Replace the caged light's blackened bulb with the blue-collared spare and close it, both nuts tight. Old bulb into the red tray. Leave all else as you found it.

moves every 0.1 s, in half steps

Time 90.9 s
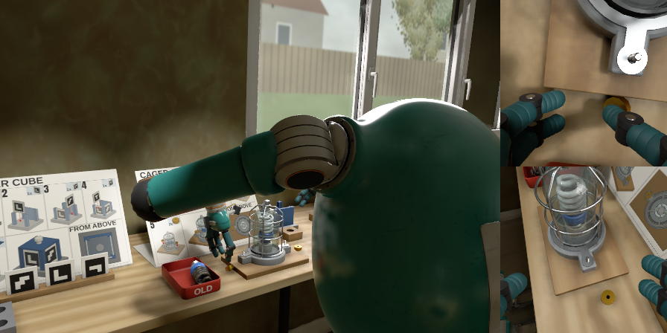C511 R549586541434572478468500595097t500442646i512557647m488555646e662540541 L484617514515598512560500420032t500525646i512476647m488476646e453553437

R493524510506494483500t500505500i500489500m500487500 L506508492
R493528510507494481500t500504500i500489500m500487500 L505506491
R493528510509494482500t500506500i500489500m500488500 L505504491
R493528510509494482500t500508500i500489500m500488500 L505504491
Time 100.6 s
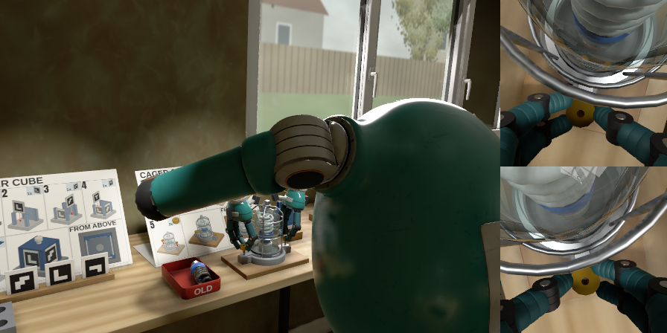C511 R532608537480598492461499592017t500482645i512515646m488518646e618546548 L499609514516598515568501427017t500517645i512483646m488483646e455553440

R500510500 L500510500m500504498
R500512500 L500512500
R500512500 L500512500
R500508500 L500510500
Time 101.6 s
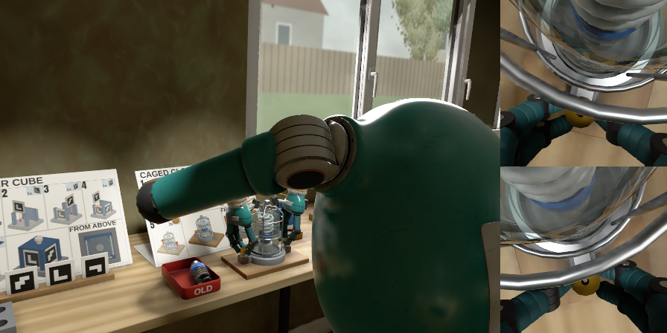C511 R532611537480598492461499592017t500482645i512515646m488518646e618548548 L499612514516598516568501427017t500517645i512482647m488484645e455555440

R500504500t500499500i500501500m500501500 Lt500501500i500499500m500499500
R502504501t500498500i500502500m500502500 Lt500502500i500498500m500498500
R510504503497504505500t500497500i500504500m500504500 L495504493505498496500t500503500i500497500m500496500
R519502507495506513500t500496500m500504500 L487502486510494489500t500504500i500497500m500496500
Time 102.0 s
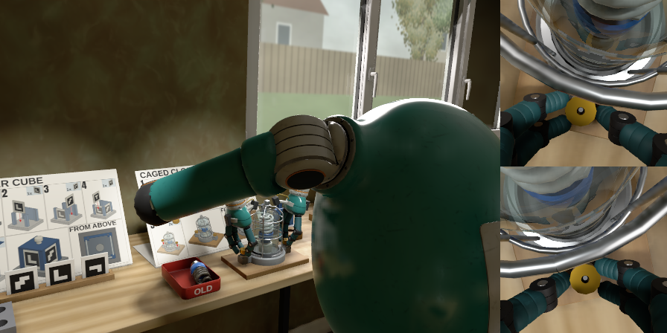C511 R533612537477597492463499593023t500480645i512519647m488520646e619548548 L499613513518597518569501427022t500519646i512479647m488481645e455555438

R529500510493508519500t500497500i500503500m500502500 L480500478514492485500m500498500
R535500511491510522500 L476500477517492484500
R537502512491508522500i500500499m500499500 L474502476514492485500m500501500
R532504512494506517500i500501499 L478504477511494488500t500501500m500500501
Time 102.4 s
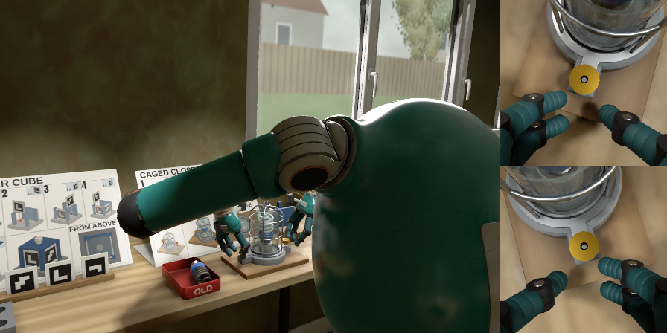C511 R540612540462592488468500595026t500477645i512520646m488522646e635550547 L494613508527592529573500432026t500522646i512478647m488480645e451557424

R519502507495504509500 L487504486508496493500t500501500m500499501
Ri500502500m500501500 Lm500498501
L499500502t500501500
hold
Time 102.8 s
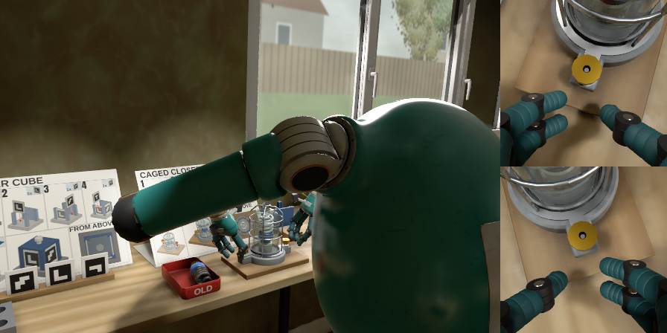C511 R541612540460591487469500595027t500477645i512522646m488522646e639550546 L493613507528590532574500433028t500523646i512478647m488479647e450557420

Rt500499500
hold
hold
R498502499
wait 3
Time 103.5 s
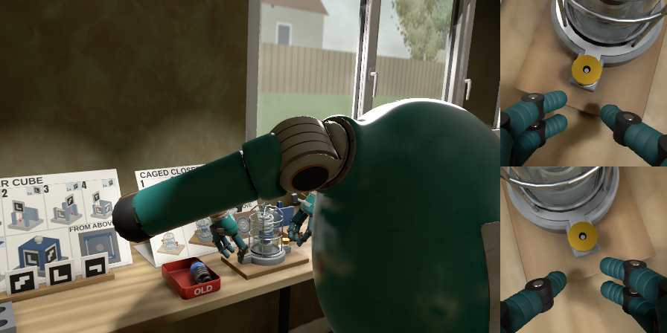C511 R541612540460591487469500595028t500476645i512522646m488522646e639551546 L493613507528591532574500433028t500523646i512478647m488478647e450557420

R482496504t500501499 L519500498t500498500i500502500m500501500
R462494508t500504499i500498500m500498500 L538498504498500499500t500495499i500504499m500504499
R444496500t500503500 L548496525t500498500i500502500m500501500
R434498489t500501500i500499500m500499500 L547492544t500496499i500504499m500503499
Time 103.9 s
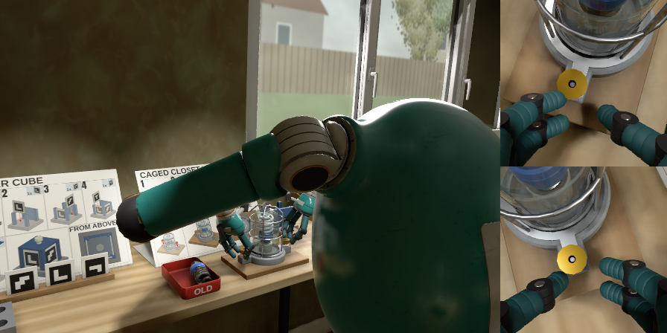C511 R534611540461591487469501595027t500477645i512521646m488521646e632551546 L498613509528591531575500433026t500520645i512474647m488480646e451558424

R447496475t500505499i500497500m500497500 L540492554t500494498i500511498m500504499
R473494470t500513497i500495499m500495499 L517496551t500493497i500514496m500507498
R508498466t500510497 L490500533i500507498m500511498
R535500475t500507498i500495499m500494499 L465502507t500496499i500504499m500508498
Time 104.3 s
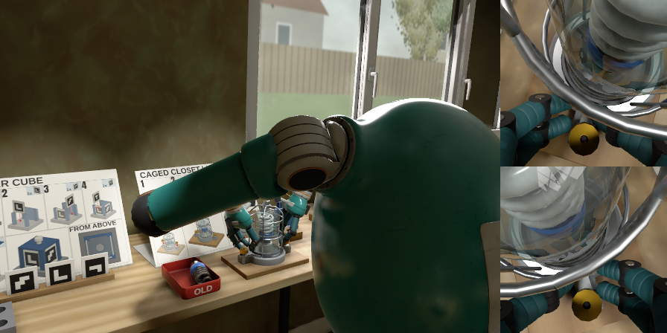C511 R528610535460591487469500595017t500484644i512517646m488520646e626553546 L501612519529591531574499433013t500514643i512485645m488483645e455559433

R556506495t500496502i500501501m500499500 L451502477t500506503i500496502m500498502
R571512511m500492498 L444504451t500503502m500496502
R560514524i500502501m500489497 L450508436
R540518532498502495500m500494499 L482504448t500492498
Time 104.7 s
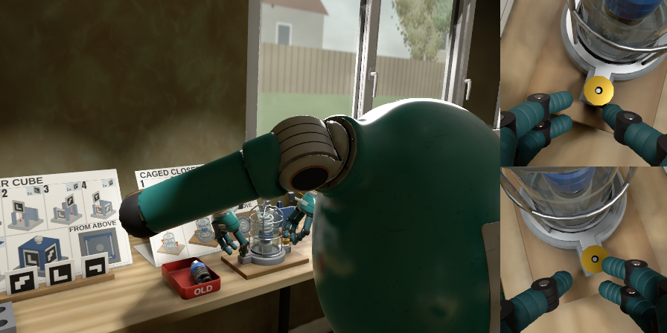C511 R539610537459590488469499595023t500481645i512523647m488519646e637551546 L493613511529591531574500433024t500523647i512482647m488482647e451557423

R499508529i500495499m500499500 L518504473m500499500
R468494522i500498500 L537500499
R445496503 L546496524
R435500487 L550492543
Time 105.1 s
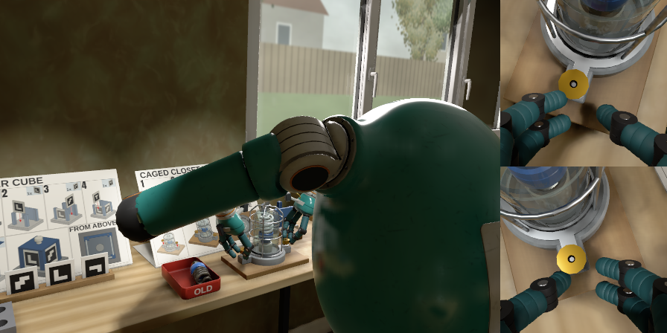C511 R536611541460591487470500595021t500480646i512518646m488518646e632551546 L497613508528591531575500433023t500520645i512478647m488481647e451558423

R444496474 L542494555i500507499
R470496471t500507498 L517498549i500511498
R509498469 L491502531i500505499m500507499
R537500476e533492501 L465502507i500501499m500504499
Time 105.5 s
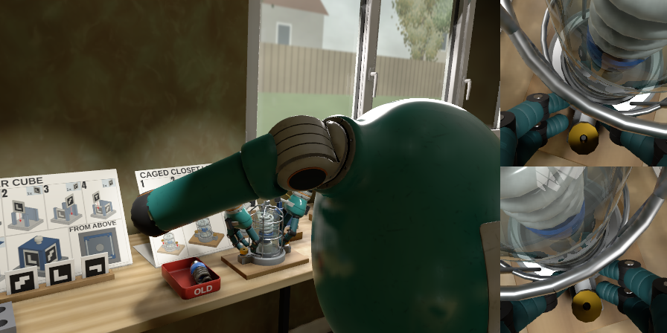C511 R528611535460591487470500595022t500480645i512518647m488520647e626553546 L501612519529591531574499433021t500520645i512482647m488480647e455559433

R556506495 L451502477i500499500
R570512513m500491498 L448504453e480494443
R559512526m500488497 L458506442t500492498
R537516533t500500501m500494499 L487506451t500489497
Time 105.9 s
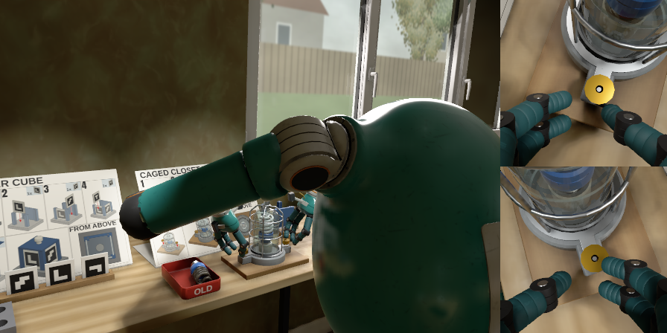C511 R538610536458590488470498595024t500481645i512524647m488521647e637550546 L493613512529591531574500433025t500524647i512482647m488482646e451558423

R501510530i500495499m500499500 L519504472t500497499m500499500
R467496521i500498499 L536500496
R444496500 L546498524t500501501
R435498487i500501500m500501500 L551494546
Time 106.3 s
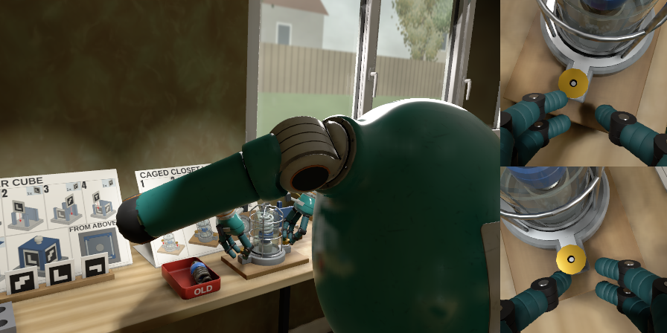C511 R536612541460591487470500595020t500481646i512518646m488518646e632550547 L497613508528591531574500433022t500519645i512478647m488481646e452559423

R443494475t500501499 L542494555
R470496471t500507498 L517496549i500511498m500502500
R509500469 L491502531i500504499m500507499
R537502476t500501499 L466502510
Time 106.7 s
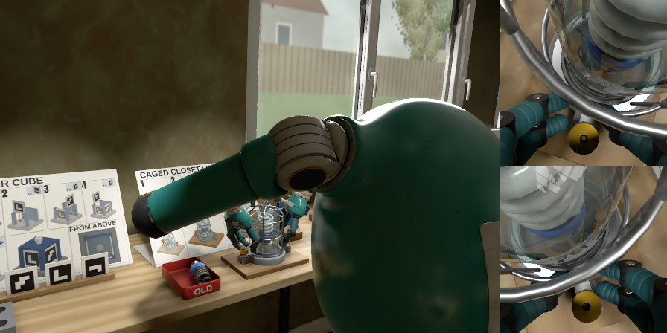C511 R528611535460591487470500595022t500480645i512519646m488520647e626552547 L502612519529591531574499433021t500519646i512482647m488480647e455560433

R558506496 L451502477i500499500
R571512511t500499500m500491498 L449504451
R559512526m500488497 L456506441t500493498
R535516532i500493499m500495499 L486504452t500490497
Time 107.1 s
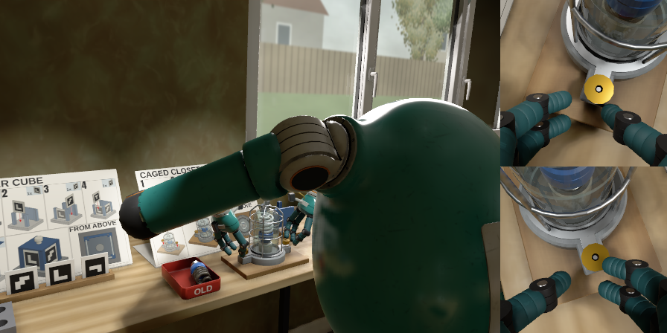C511 R539611537459590488470499595023t500480645i512523647m488519647e637550546 L493613511529591531574500433023t500522646i512482647m488482647e451557423

R496508529i500494500m500499500 L519506472t500497499
R467494521i500498500 L536500496
R445496503m500501500 L546498524t500501500
R435498487i500501500m500501500 L551492546500500500500
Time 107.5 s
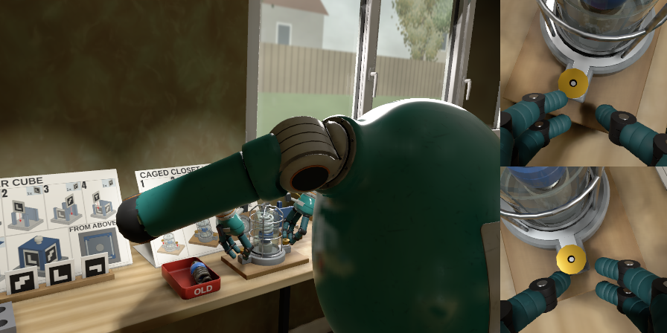C511 R535612540461591487469500595022t500478645i512518647m488518646e632550547 L498613509528591531575500434023t500519645i512475648m488482647e451559423

R446494474t500502500 L542492555i500507499
R470496471t500508499 L517496549i500511498m500501500
R507500468 L492502534i500505499m500507499
R537502476t500501500 L466504510i500501499m500504499
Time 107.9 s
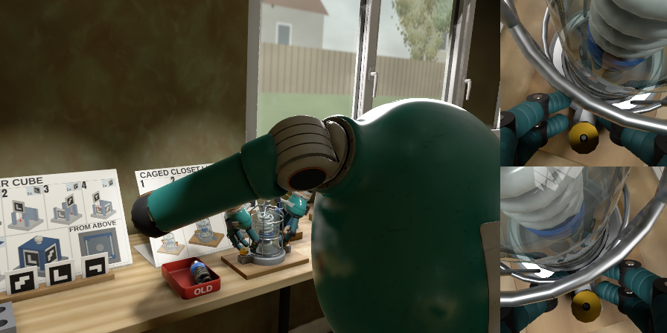C511 R528611535460591487470500595021t500481646i512519647m488520647e626552547 L501613519528591531574500433021t500520645i512482647m488480647e455560433

R558506496 L451502477i500499500
R571512511m500491498 L449504451
R559512526m500488497 L458506442t500492498m500499500
R535516532i500493499m500495499 L487506451t500489498m500499500
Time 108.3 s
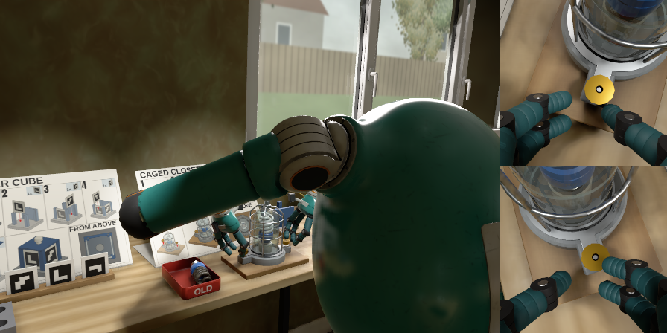C511 R539611537459590488470498595023t500481646i512523647m488519647e637550546 L493613511528591531574500433023t500522646i512482647m488482646e451557423

R498508530i500494499m500499500 L519504472t500497499
R467494521i500498500 L536500496
R443496502 L546496524t500501500
R435500487i500501500m500501500 L549494545
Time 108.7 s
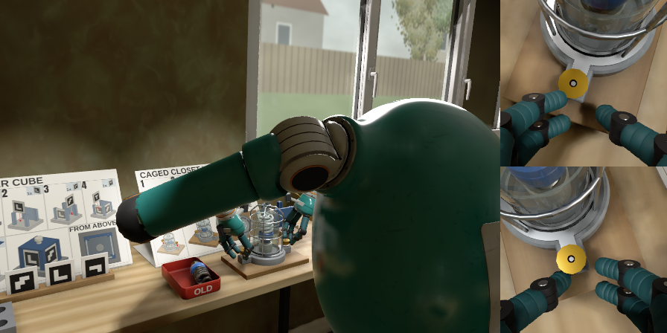C511 R535612540461591487469500595022t500479646i512518647m488518646e632550547 L498613509527591531575501434024t500519645i512475648m488481647e451558423

R444494474 L542494555i500507499
R470496471t500507498 L517498549i500511498m500502500
R509500469t500505499 L492502534i500504499m500507499e511506523
R537502476t500501499 L466502510
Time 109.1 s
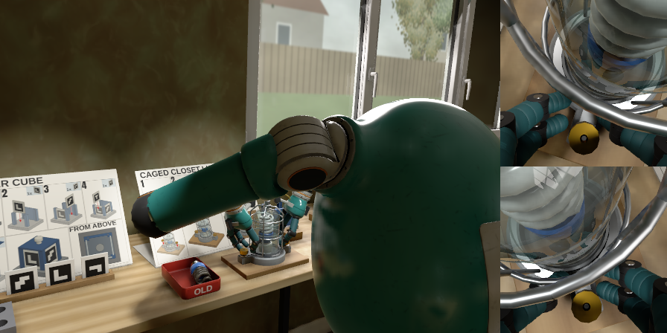C511 R527611535460591487469500595021t500480646i512519646m488518646e626552547 L502613518528591531574500433022t500519645i512482647m488479647e455560433

R556506495 L452502475i500499500m500502500
R569510510t500499500m500491498 L449504451
R559512526m500487497 L456506441t500492498
R540516532i500493499m500495499 L484506452t500490498m500499500
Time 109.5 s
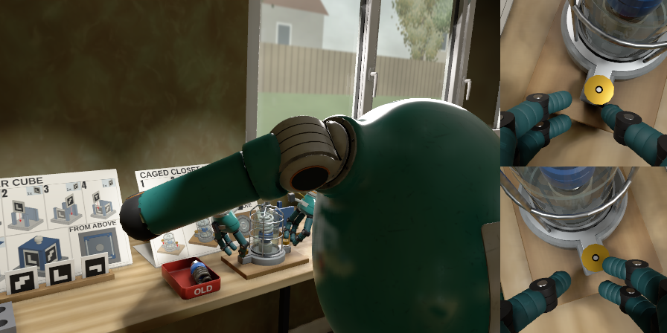C511 R539611537459590488470498595024t500480645i512523647m488519647e637550546 L493613511528591531574500433023t500522646i512482647m488482647e451558423

R517512524i500494499m500499500 L501506471t500497499
R503498513i500498500
L499500497t500501500
Rm500501500
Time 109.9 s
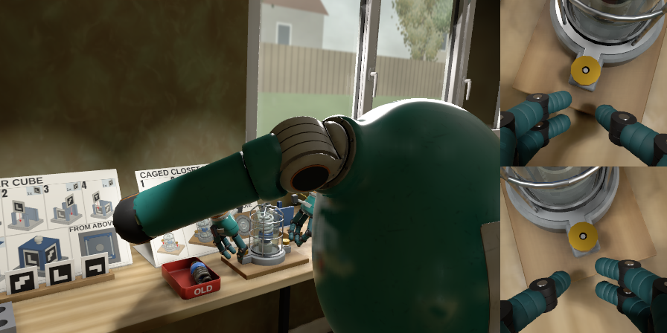C511 R541612540460591487470500595021t500480645i512518646m488518646e639549546 L493614507528591531574500433020t500519645i512482647m488481647e450558420

hold
hold
R481498506 L518502500
R461496509 L536500505
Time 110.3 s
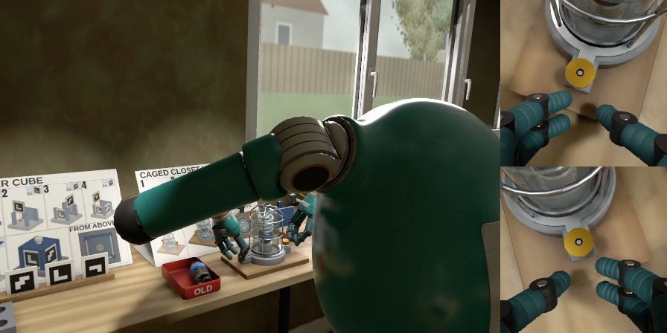C511 R539612541460591487470500595021t500480645i512518647m488518646e637550546 L495614507528591531574500433021t500519645i512482647m488481647e450558420

R444496500 L545496525
R437500488 L549492545
R446496474t500502500 L542494555i500506499
R470496471t500508499 L517498551i500511498m500502500
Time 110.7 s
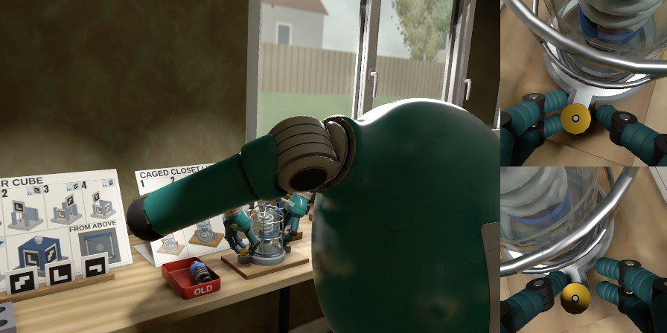C511 R527611537460591487469500595023t500478646i512518647m488518646e626551547 L502613516528591531575500434024t500519645i512480647m488477647e454560429

R507500468500500500500 L495502536i500505499
R537502476t500502499 L468502510i500501499m500504499
R558506496 L451502477i500499500
R569512510t500499500m500491498 L449504451
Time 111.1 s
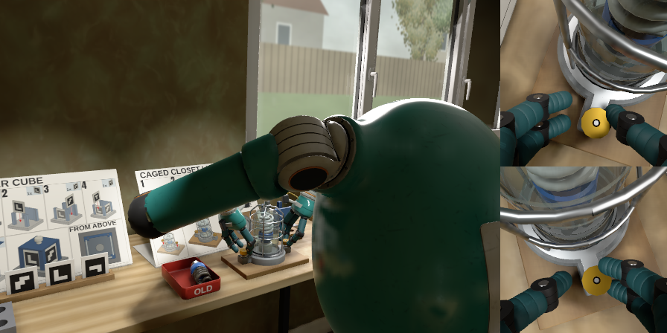C511 R534611535458590488469498595025t500481645i512523647m488525648e631551547 L497613516529591531574499433030t500529647i512482646m488482647e454559430

R559512526m500488497 L457506440t500492498
R537516533i500493499m500495499 L485504450t500489498
R498508530m500499500 L518504473t500497499
R465494520i500498500m500501501 L537500499
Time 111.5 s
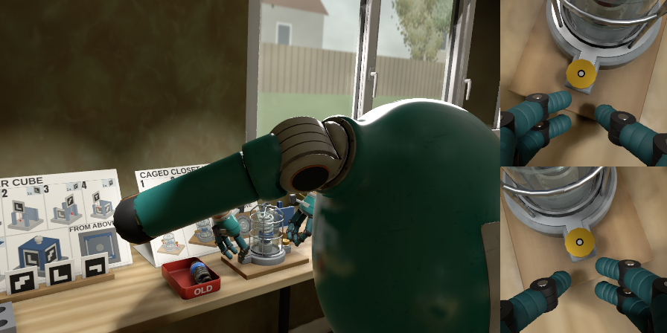C511 R539612541460591487469500595020t500480645i512518647m488517646e637550546 L495614507528591531574500433020t500518645i512481647m488482646e450558420

R443496502i500501500 L547498522t500501500
R435500487i500501500 L550494543
R446496474 L540494554i500507499
R470496471t500508499 L517498551i500511498
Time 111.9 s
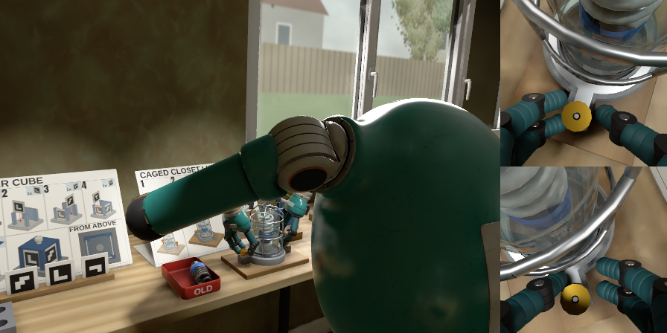C511 R527612537460591487469500595023t500478646i512519647m488518647e626551547 L501613515527591531575500434024t500519645i512479647m488477647e453560429

R509500469t500505499 L497502537
R537500476t500501500 L469502511i500501500
R556506495m500499499 L451502477m500501500
R569512510m500491497 L447504450i500499500e480494443
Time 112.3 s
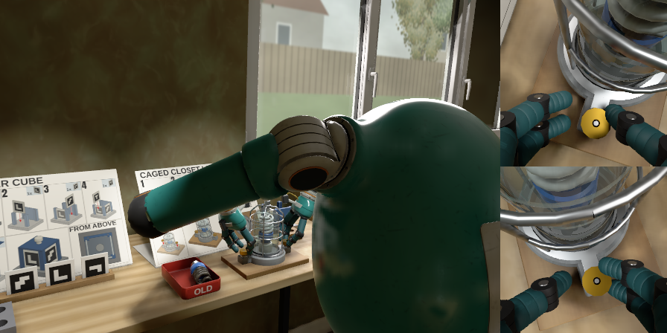C511 R533611534459590488469499595026t500481646i512521647m488528649e631551547 L498613517530590531574499433028t500527647i512482647m488481646e454559430

R559512526m500488497 L457508440t500492498
R544516534i500493499 L483506451t500490498
R519512525i500494499m500499500 L500504473t500497500
Ri500498500 L500498491t500499500
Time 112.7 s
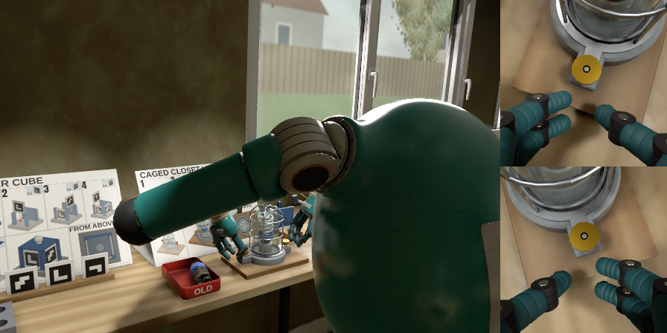C511 R541613540460591487469500595019t500481646i512518646m488517646e639550546 L493614507528591531574500433020t500518645i512482647m488481647e450558420

Lt500501500
R500500500i500501500m500501500
R500500500500498500500t500496500i500504500m500505500 L502500501t500505500i500496500m500496500
R493500501501492498500t500493500i500507500m500507500 L512500508497494501500t500507500i500493500m500493500
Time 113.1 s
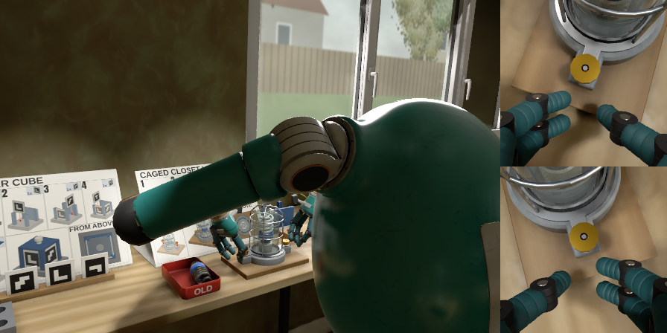C511 R541613540460591487468500595023t500479646i512520647m488520646e639549546 L493614507528591531575500434024t500521645i512480647m488480647e450558419

R483498503502482496500 L520498514496484503500m500494500
R474498502502474496500 L525498522494478504500i500496500
R470498501503468495500m500502500 L526498524493474505500
R471498494504466493500 L523498525493476505500
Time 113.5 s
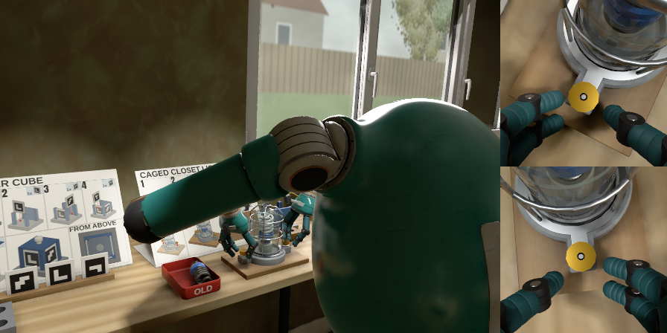C511 R536612540467592481450500586033t500474646i512525647m488525646e631549548 L498614512520593531585500447034t500526645i512475647m488475647e453560426

R477498488504466493500 L515500519494482504500
R482500486503470495500 L508500511496490503500
R488502489502478496500
R492502494501488498500
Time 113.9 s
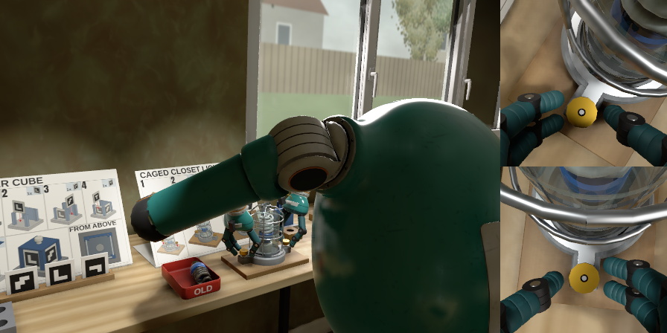C511 R532612537475594477434500575034t500474646i512525647m488525646e622548548 L499614514516594530588500452034t500526645i512475647m488475647e455561431

hold
R500500500
hold
Rt500505500i500496500m500496500 Lt500496500i500505500m500504500
Rt500511500i500489500m500489500 Lt500489500i500511500m500511500
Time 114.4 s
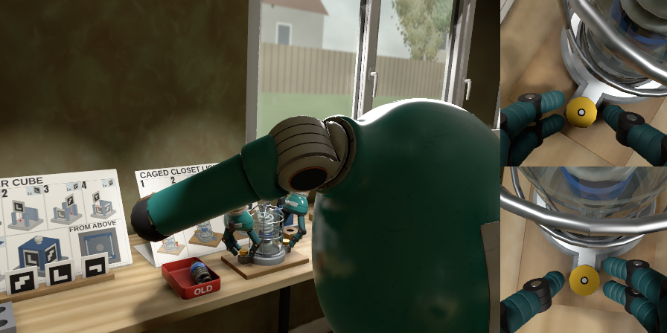C511 R532612537475594477433500575030t500476646i512524647m488524646e621548548 L499614514516594530588500452031t500524645i512477647m488477647e455561431

Rt500506498i500496499m500496499 Lt500495499i500504499m500504499
Rt500503500i500497500m500498500 Lt500498500i500503500m500502500
Rt500502500i500499500m500499500 Lt500498499i500503499m500503499
Rt500510497i500492498m500493498 Lt500489497i500509498m500509498
Rt500517493i500487496m500487496 Lt500482493i500515495m500515495
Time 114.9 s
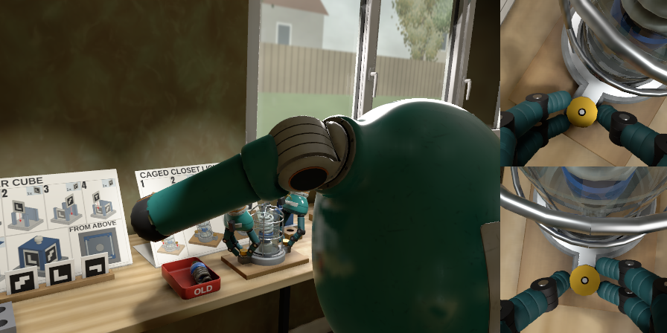C511 R532612537475594477433501575019t500481646i512518647m488518646e621548548 L499614514516594530588500452019t500518645i512482647m488482646e455561431

Rt500522490i500483494m500484494 Lt500485494i500513495m500512496
R500500500502502501500m500486495 L499500502500502500500i500513495m500508497
R500498500500516500500 L497502501500516500500i500514495
R500498500500532500500i500485494 L497502501500530500500t500486494
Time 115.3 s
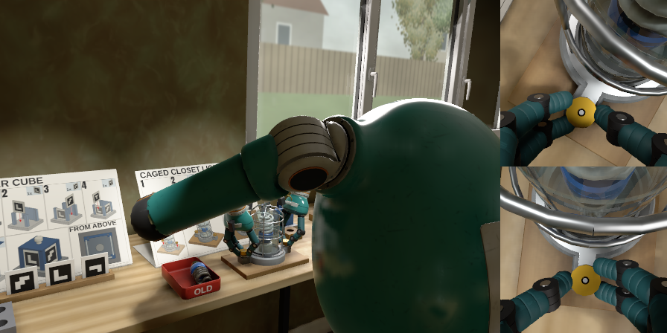C511 R532612537474594478437500578016t500483645i512516646m488516646e622548548 L499614514518594529585500448015t500516644i512483646m488486645e455561431

R500500500500538500500 L497500501500538500500t500485494i500514495m500508498
R500500500500540500500m500485494 L497500501500540500500t500483492i500516494m500509497
R500500500498540499500 L497502501500540500500t500481491i500517493m500510497
R502500501499538497500 L499502502500536500500
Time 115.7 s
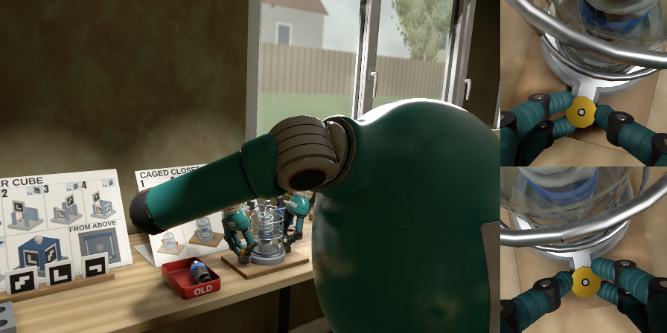C511 R532612537468594487461500592016t500483645i512514646m488518647e625549548 L499614514525594523568500426015t500517645i512483646m488487644e454558433

R504500502501524498500i500488495m500482493 L499502502500524500500t500480491
R505500503500510500500i500489495m500480492 Lm500508498
R504500505
hold
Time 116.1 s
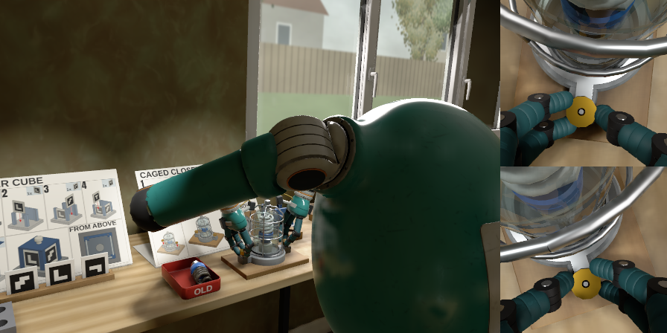C511 R532612537466594490470499596015t500484645i512513646m488519647e625550548 L499614514527594520560500420015t500517645i512483646m488487644e454557434

R504500505499504497500 L500500500500502500500
R505500503499514497500 L499500502500514500500
R505502503499526497500 L499502502500526500500
R505502503499532497500 L501502503500530500500
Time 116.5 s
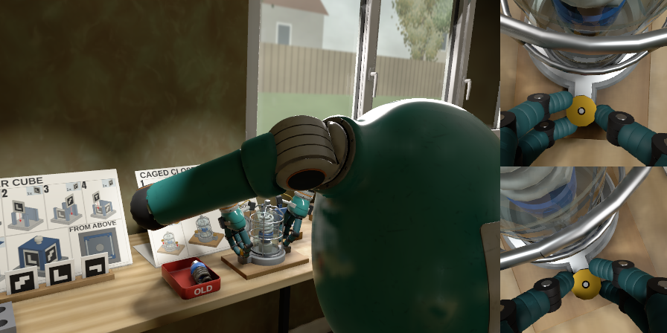C511 R531612537466594493479500598015t500484645i512512645m488520647e625550547 L499614514529594518552500415014t500517645i512483646m488488644e454556435

R505502503499530497500i500492496m500478490 L503500504500530500500
R507502504499520497500 Li500519493m500505499
Rt500518492i500493497m500476489 L505500503501508498500
hold
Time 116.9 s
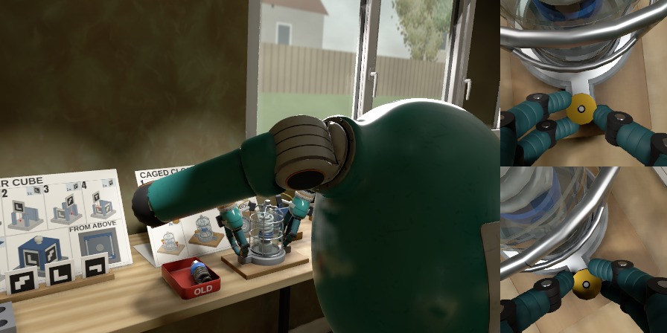C511 R531612536465594498492500600016t500484645i512512645m488522648e626551547 L498614514531594514540500408013t500515644i512482646m488489644e454555437

hold
R507500504t500514495i500495498m500481493 Lt500486493i500516494m500503499
Rt500505498i500498499m500493498 Lt500495498i500505499m500501500
Rt500499500i500501500m500501500 L505498503t500501500i500499500m500499500
R507500504t500498500i500502500m500502500 Lt500502500i500498500m500497500
R510496503t500497500i500503500m500504500 L502496501t500503500i500497500m500496500
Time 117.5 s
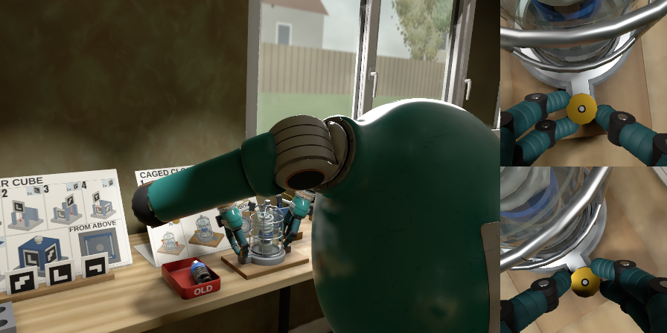C511 R532612537466594498493500600020t500481645i512515646m488522648e626551547 L498614514531594513540500408017t500518645i512480647m488488644e454555437

R514494503t500497500i500504500m500506500 L498492499t500504500i500496500m500495501
R521486502t500487500i500515500m500511499 L489484495t500513500i500488500m500483502
R529480501499500502500t500479500i500526500m500516499 L480478487500498500500t500520501i500482500m500475502
R534470504498498508500t500483500i500521500m500512499 L474472480502494496500i500485499m500479501
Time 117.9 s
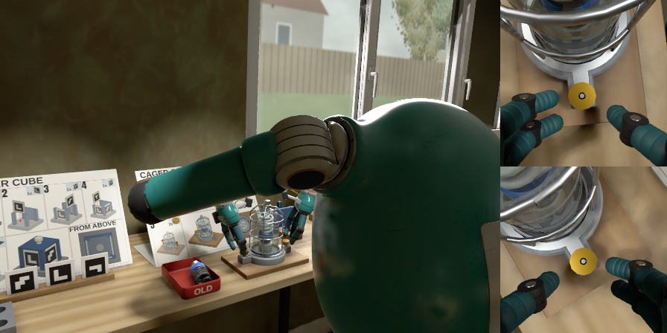C511 R537608537465594498493500600050t500466646i512532646m488535647e630548548 L495610512531594514541500409047t500533645i512467647m488470646e452553435

R541462508497494514500i500512500 L474468476505490489500i500491499
R546454510496488521500i500503500m500502500 L477462470510484485500i500497500m500495500
R550450512495484527500e597460487 L480460465514478482500
R552448513493484530500 L482460461514476480500
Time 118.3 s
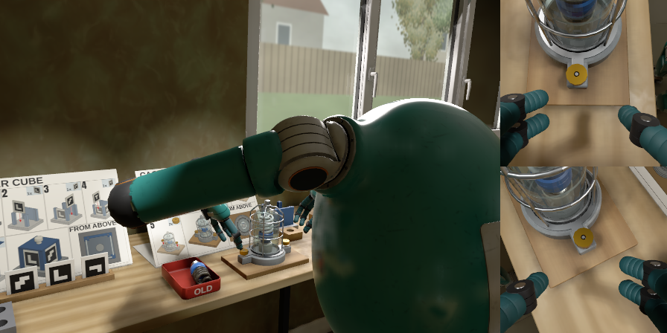C511 R547598539450586491484501599061t500460645i512539646m488539647e648542546 L490601506539588526553502415060t500539646i512462647m488462646e448551421

R552448513493484532500 L482458461515474479500
R548452511493484530500 L482458461515474479500
R541456512495486527500 L481458463515476479500
R529468508494490520500 L482462466514478480500
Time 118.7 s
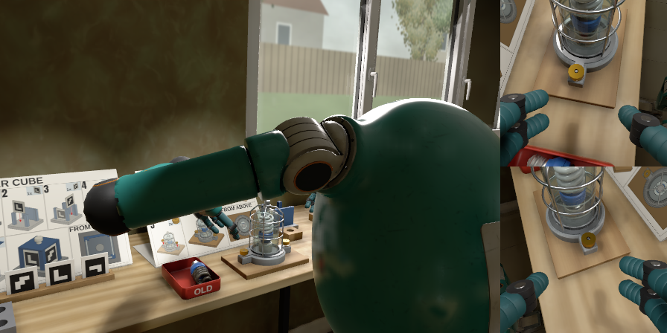C511 R556587541435574482473500596061t500460645i512539646m488539647e666534539 L487592498545578544568502427060t500539646i512462647m488462647e445547402

R518482505496494512500 L484468469514480482500
R508492502 L489476477509486487500
R502498501 L494486486506492492500
L498494495
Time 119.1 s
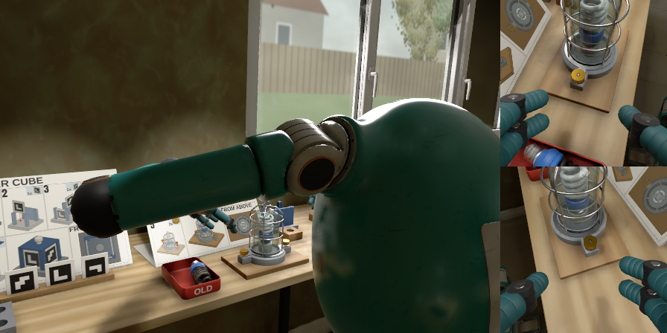C511 R558586541433571480471500596061t500460645i512539646m488539647e669533537 L485587494547571553575500433060t500539646i512462647m488462647e446543390

R499500502499500502500 L500498500501498498500
L499500502
R500502500500500500500
hold
